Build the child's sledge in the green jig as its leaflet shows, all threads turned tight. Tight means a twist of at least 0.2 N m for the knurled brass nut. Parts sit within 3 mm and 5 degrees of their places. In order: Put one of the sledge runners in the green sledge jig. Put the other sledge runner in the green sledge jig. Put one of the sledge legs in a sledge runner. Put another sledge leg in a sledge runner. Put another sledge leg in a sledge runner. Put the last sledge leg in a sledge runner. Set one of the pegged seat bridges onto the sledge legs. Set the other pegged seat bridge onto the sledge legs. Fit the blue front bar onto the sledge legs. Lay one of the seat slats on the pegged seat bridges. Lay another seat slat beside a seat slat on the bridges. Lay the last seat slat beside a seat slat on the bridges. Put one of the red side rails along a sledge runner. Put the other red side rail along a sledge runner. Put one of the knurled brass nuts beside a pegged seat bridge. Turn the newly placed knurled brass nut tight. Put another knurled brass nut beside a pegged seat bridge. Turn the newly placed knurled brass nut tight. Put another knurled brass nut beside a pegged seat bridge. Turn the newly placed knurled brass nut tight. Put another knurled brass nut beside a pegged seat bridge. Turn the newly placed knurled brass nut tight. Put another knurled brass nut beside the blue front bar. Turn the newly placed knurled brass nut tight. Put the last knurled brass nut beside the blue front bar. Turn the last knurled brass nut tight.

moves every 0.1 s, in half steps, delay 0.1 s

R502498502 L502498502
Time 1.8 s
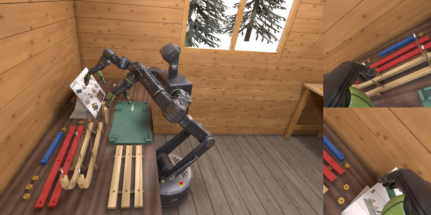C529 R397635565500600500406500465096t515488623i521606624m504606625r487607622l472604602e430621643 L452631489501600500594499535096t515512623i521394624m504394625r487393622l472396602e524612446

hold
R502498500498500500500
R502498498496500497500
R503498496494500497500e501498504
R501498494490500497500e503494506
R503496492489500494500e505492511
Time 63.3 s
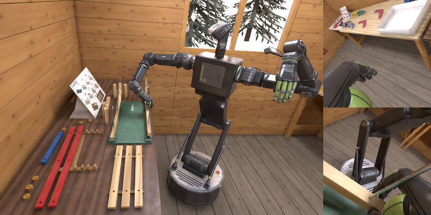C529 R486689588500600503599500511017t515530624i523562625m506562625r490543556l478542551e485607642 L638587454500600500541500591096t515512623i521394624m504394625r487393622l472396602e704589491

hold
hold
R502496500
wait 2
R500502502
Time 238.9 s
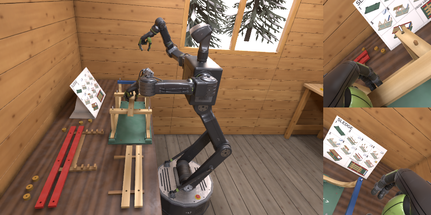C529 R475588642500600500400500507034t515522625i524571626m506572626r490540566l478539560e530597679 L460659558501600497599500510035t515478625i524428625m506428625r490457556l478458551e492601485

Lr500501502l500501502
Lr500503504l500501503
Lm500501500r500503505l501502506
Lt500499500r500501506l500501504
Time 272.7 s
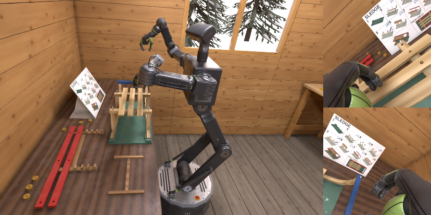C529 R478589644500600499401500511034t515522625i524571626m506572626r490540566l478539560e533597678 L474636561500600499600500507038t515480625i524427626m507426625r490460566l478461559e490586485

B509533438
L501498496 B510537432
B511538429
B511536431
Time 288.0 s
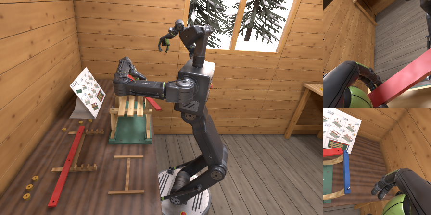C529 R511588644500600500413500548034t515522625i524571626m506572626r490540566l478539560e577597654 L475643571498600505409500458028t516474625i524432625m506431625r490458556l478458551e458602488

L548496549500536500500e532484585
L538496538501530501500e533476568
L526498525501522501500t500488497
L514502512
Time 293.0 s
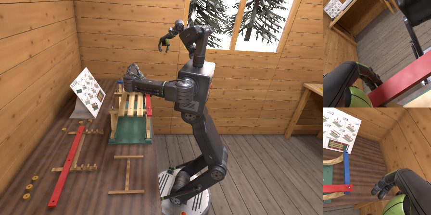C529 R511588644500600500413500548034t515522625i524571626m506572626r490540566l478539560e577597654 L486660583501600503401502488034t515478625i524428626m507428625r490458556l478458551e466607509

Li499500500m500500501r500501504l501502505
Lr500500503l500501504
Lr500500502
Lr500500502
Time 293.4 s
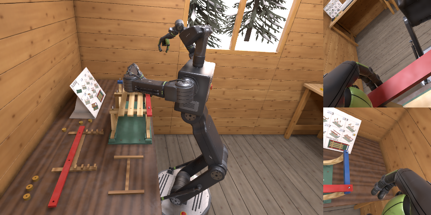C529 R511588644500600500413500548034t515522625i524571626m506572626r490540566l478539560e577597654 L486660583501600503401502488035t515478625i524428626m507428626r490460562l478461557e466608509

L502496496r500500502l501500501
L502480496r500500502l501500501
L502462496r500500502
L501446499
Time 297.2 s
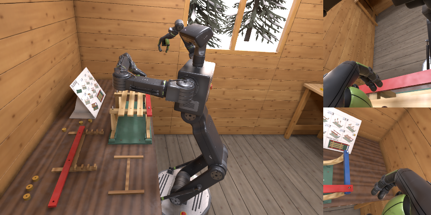C529 R511588643500600500412500548034t515522625i524571626m506572626r490540566l478539560e577597654 L473637566500600500415500447036t515478625i523427626m507428626r490460566l479461559e458595485

L433504408500436500500
L432504409500436500500
L435504413500438500500
L442504422500446500500e523494406
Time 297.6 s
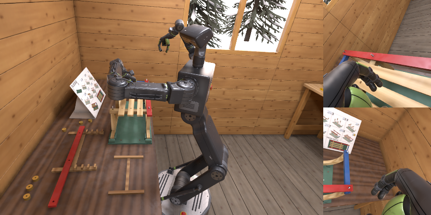C529 R511588644499600500412500548034t515522625i524571626m506572626r490540566l478539560e577598654 L458639547500600500450500414036t515478625i523427626m507428626r490460566l479461559e458594457

L451502434500454500500e524490428
L458500443500458500500e523492440
L458504441500458500500e524500443
Re498498499 L448502430500452500500e531496437
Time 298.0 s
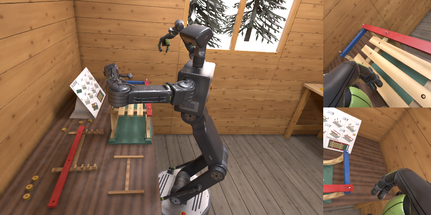C529 R511588644500600500413500548034t515522625i524571626m506572626r490540566l478539560e577597654 L447640533500600500483500402036t515478625i523427626m507428626r490460566l479461559e463593440

L438504416500444500500e535498436
L435506408500438500500e539502438
L434502410500438500500e539496444
L442504422500444500500
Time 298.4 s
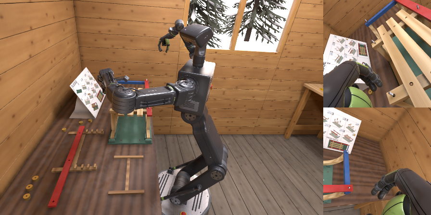C529 R511588643499600500412500548034t515522625i524571626m506572626r490540566l478539560e578597653 L434641515500600500525500403036t515478625i523427626m507428626r490460566l479461559e471593426

L450500436499452502500
L458502443499458502500
L458502443500460500500
L451502434500452500500
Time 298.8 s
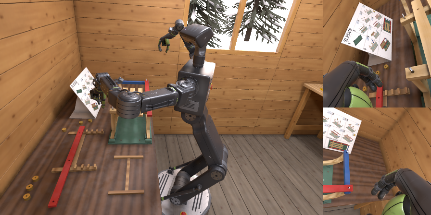C529 R511588643500600500413500548034t515522625i524571626m506572626r490540566l478539560e577597654 L423642502500600501557500418036t515478625i523427626m507428626r490460566l479461559e477593418

L441504419500442500500
L436504411500438500500e513494488
L435504413500438500500
L440502421499444502500
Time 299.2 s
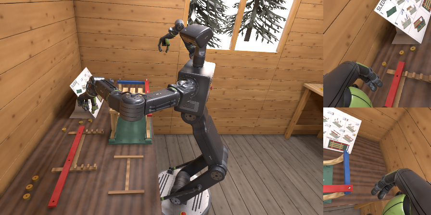C529 R511588643500600500412500548034t515522625i524571626m506572626r490540566l478539560e577597654 L410643485501600501586500448036t515478625i523427626m507428626r490460566l479461559e480593414

L451504434497452501500
L458506443498458499500
L461510446500460500500
L456526442500458500500
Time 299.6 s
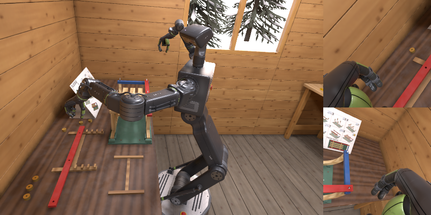C529 R511588643500600500412500548034t515522625i524571626m506572626r490540566l478539560e577597654 L399644471501600501598500481036t515478625i523427626m507428626r490460566l479461559e480593414

L455544440499456502500
L464564450499464502500
L475576465500474500500e485516516
L486584480500484500500e483520517
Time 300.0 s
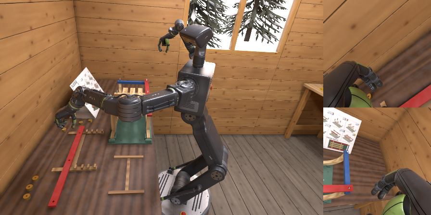C529 R511588643500600500413500548034t515522625i524571626m506572626r490540566l478539560e577597654 L391656459500600501600500510036t515478625i523427626m507428626r490460566l479461559e478596417

L493586491e485524518
L500592496499498502500
R503498499 L502588501
L503586499
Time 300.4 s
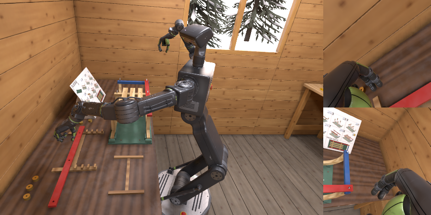C529 R511588643500600500413500548034t515522625i524571626m506572626r490540566l478539560e577597654 L389675457500600500599500515036t515478625i523427626m507428626r490460566l479461559e475601420

L502580501500500500500
L502564501
L502542501
L503520499
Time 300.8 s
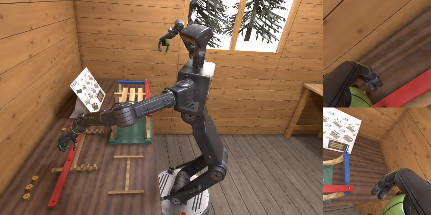C529 R511588643500600500413500548034t515522625i524571626m506572626r490540566l478539560e577597654 L389691457500600500599499515036t515478625i523427626m507428626r490460566l479461559e472608424

hold
hold
hold
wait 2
L503514499
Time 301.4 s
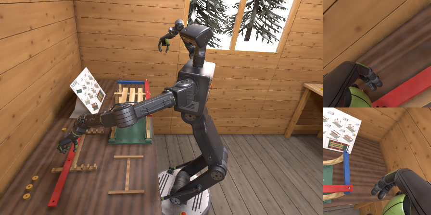C529 R511588643500600500413500548034t515522625i524571626m506572626r490540566l478539560e577597654 L389692457500600500599500515036t515478625i523427626m507428626r490460566l479461559e472609425

L503530499e490510515
L503538499
L501534498
L503532499
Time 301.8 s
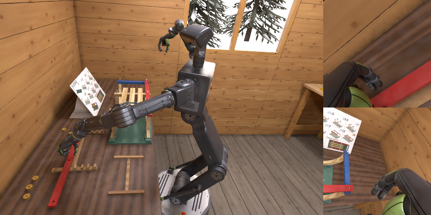C529 R511588643500600500412500548034t515522625i524571626m506572626r490540566l478539560e577597654 L389699457500600500599500515036t515478625i523427626m507428626r490460566l479461559e471611427

L503524499
L503514499
hold
L503498499
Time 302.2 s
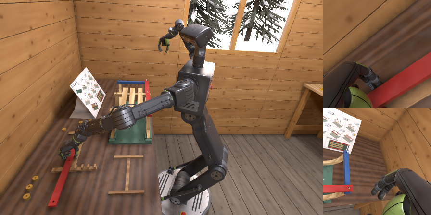C529 R511588643500600500413500548034t515522625i524571626m506572626r490540566l478539560e577597654 L389703457500600500599500515036t515478625i523427626m507428626r490460566l479461559e470614429

Lt500493500i500506500m500506500
hold
L502498501500502500500i500506500m500506500
Lt500497499i500502499m500502499
Lt501492498i500504499m500504498r500499499l500500499
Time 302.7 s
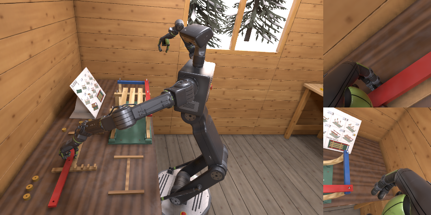C529 R511588643500600500413500548034t515522625i524571626m506572626r490540566l478539560e577597654 L389703457500600500599500514029t515475625i524431626m507431626r490460566l479461559e470614428

Lt501487496i499506498m499505497r500500497l500500497
Lt501486497m499506498l501500497
Lt501487497r500500497
Lr500500497l501499498
Lm500506498l500500498
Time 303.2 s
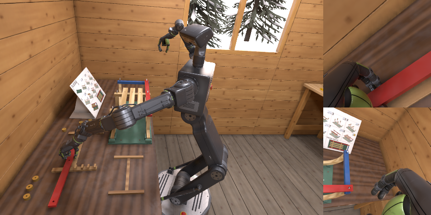C529 R511588643500600500413500548034t515522625i524571626m506572626r490540566l478539560e577597654 L389704457500600500599500514027t515474625i523431625m506431625r490460562l479460556e470614428

Lr500500497l500500498
Lr500499497l500500498
hold
Lr500499498l500499498
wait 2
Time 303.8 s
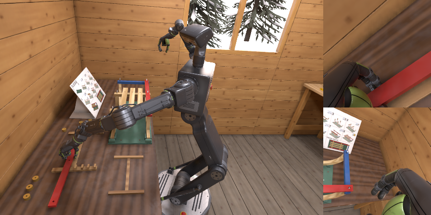C529 R511588643500600500412500548034t515522625i524571626m506572626r490540566l478539560e577597654 L389704457500600500599500514027t515474625i523432625m506431625r490459558l479460553e470614428

L502480501r499499499l500499499
L502460501
L500438500
L501424498r500499499
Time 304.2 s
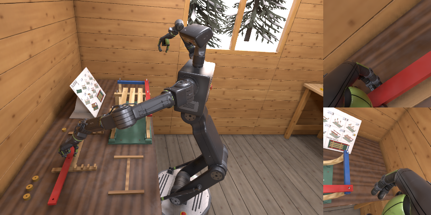C529 R511588643500600500412500548034t515522625i524571626m506572626r490540566l478539560e577597654 L389699457500600500599500514027t515474625i523431625m506431625r490458557l478459552e471612427

L503416499e508462479
L503416499e510464480
L503420499e508468484
L500420500e507470488
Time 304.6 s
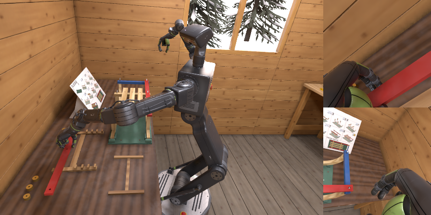C529 R511588643500600500413500548034t515522625i524571626m506572626r490540566l478539560e577597654 L389682457500600500599500514027t515474625i523431625m506431625r490458556l478458551e473605422

L500418500
L502418501
L503418499
L501418498
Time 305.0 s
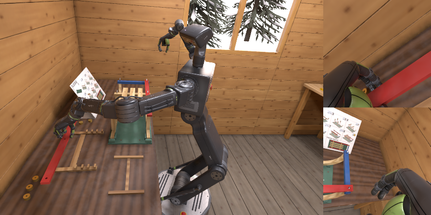C529 R511588643500600500412500548034t515522625i524571626m506572626r490540566l478539560e577597654 L389665457500600500599500514027t515474625i523431625m506431625r490458556l478458551e476599419

L503420499
L502418501
L502420501e502472501
L502420501e501470503
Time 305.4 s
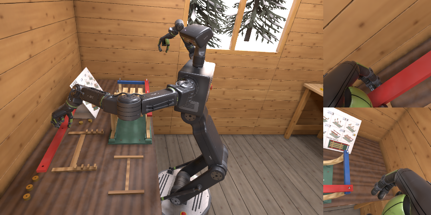C529 R511588643500600500413500548034t515522625i524571626m506572626r490540566l478539560e577597654 L389648457500600501599500514027t515474625i523431625m506431625r490458556l478458551e477595417

L503424499
L503428499
L500442500
L500460500
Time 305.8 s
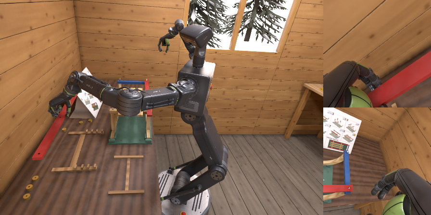C529 R511588643500600500413500548034t515522625i524571626m506572626r490540566l478539560e577597654 L389633457500600501599500514027t515474625i523431625m506431625r490458556l478458551e478590418

L503478499
hold
hold
hold
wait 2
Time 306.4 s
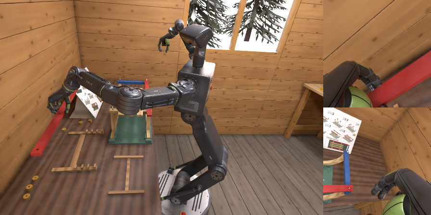C529 R511588643500600500412500548034t515522625i524571626m506572626r490540566l478539560e577597654 L389630457500600500599500514027t515474625i523431625m506431625r490458556l478458551e477588418

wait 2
B500500498
B500500490
B500500480
B500500469
Lt500488497r500499500l500500499 B500500458
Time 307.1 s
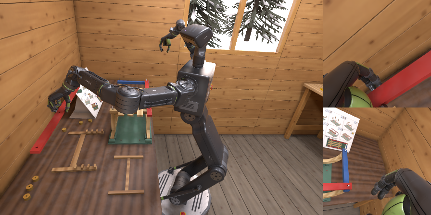C529 R514588644500600500414500551034t515522625i524571626m506572626r490540566l478539560e581597653 L387630462500600500599500511027t515474625i523431625m506431625r490458556l478458551e474588420

B500500449
L504496501 B500500441
B501500434
B501500428
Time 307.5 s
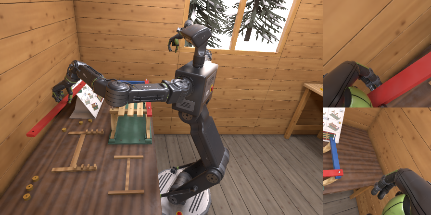C529 R533588650500600500422500563034t515522625i524571626m506572626r490540566l478539560e600597649 L381630488500600500600500497027t514474625i523432625m506431625r490457556l478458551e461588434

B500500423
B500499421
L504496498 B500499419
B500500419
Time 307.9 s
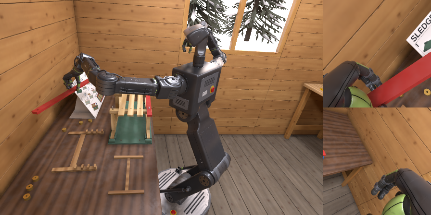C529 R563588654500600500438500579034t515522625i524571626m506572626r490540566l478539560e628597638 L378630530501600500597500474027t514474625i523432625m506431625r490457556l478459551e445588459

B500500422
B501500425
B501500430
B500500435
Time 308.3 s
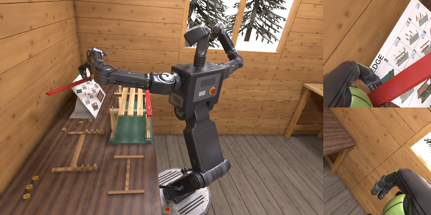C529 R594588650500600500458499591034t515522625i524571626m506572626r490540566l478539560e654597620 L386630573500600500588500453027t514474625i523432625m506431625r490457556l478459551e434588489

B500500443
B500500452
B500500461
B500500470
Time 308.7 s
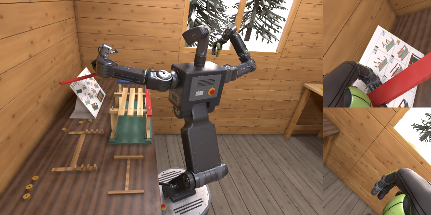C529 R616588643500600500475500597034t515522625i524571626m506572626r490540566l478539560e670597602 L398630603500600500579500438027t514474625i523432625m506431625r490457556l478459551e430588512

B500500482
B500500493
hold
hold
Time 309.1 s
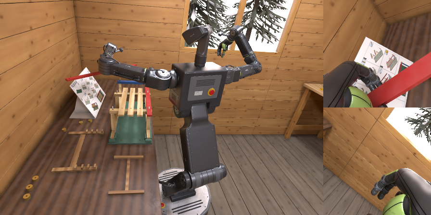C529 R624588640500600500481500598034t515522625i524571626m506572626r490540566l478539560e675597596 L403630613500600500575500433027t514474625i523432625m506431625r490457556l478459551e430588520

L506498490500514500500
L514498483501528502500
L518500474501540502500
L520500471501548502500
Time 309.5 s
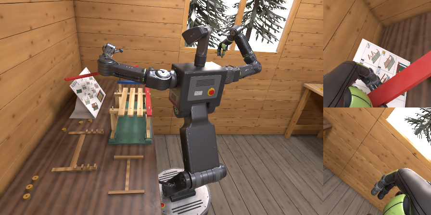C529 R624588640500600500480500598034t515522625i524571626m506572626r490540566l478539560e674597596 L404630611500600500568500426027t514474625i523432625m506431625r490457556l478459551e430589517

L520502471501552502500
L522502470501554502500
L522502470501556502500
L522502470501556502500
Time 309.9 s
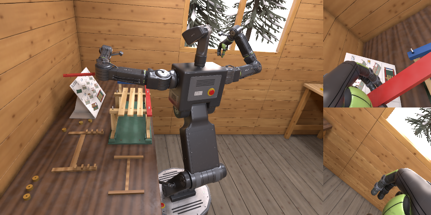C529 R624588640500600500480500598034t515522625i524571626m506572626r490540566l478539560e674597596 L408631605499600501536501407027t514474625i523432625m506431625r490457556l478459551e429592507

L522502470501554502500
L522502470501554502500
L524502469501554502500
L522502470501554502500
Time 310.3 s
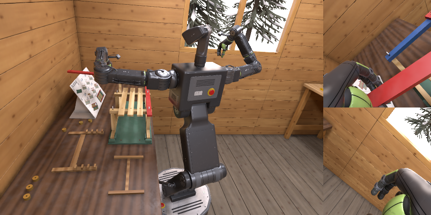C529 R624588640500600500480500598034t515522625i524571626m506572626r490540566l478539560e674597596 L413632599498600502496502400027t514474625i523432625m506431625r490457556l478459551e429595502

L522502470501554502500t502487497
L522504470501556502500e501496502
L521504468501556502500
L522502470499554503500
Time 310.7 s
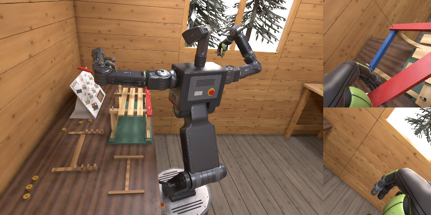C529 R623588640500600500480500598034t515522625i524571626m506572626r490540566l478539560e674597596 L418633593498600504457503410027t515474625i523432625m506431625r490457556l478459551e429595501

L524504469499554503500
L525502470501554502500
L522504470501554502500
L522504470499554503500
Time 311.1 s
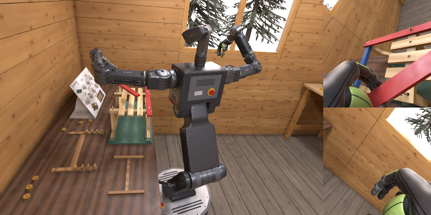C529 R623588640500600500480500598034t515522625i524571626m506572626r490540566l478539560e674597596 L422634587498600505425502434027t515474625i523431625m506431625r490457556l478459551e429596502

L522506470498554501500
L523508471498554501500
L521516472501552502500
L520522473501546502500
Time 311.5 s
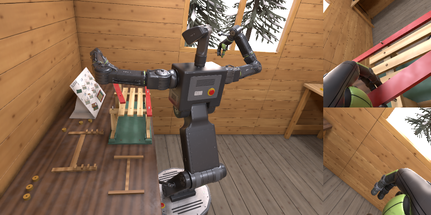C529 R624588640500600500480500598034t515522625i524571626m506572626r490540566l478539560e674597596 L427636581500600506405501469027t515474625i523431625m506431625r490457556l478459551e429596506

L513528482500528500500e501498506
L505526493500510500500
L502520499
L502516499
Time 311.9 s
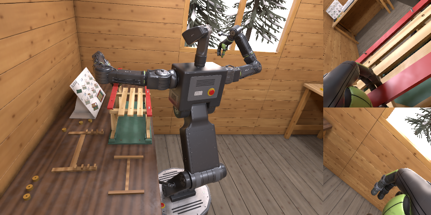C529 R624588640500600500480500598034t515522625i524571626m506572626r490540566l478539560e674597596 L429642577501600507400501491027t515474625i523431625m506431625r490457556l478459551e429596506

L502512499
L501510497
L501508497
L501506497
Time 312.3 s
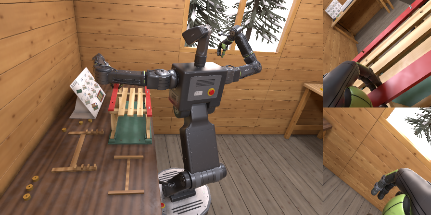C529 R624588640500600500480500598034t515522625i524571626m506572626r490540566l478539560e674597596 L429646577501600506400501490027t515474625i523431625m506431625r490457556l478459551e429597506

hold
hold
hold
hold
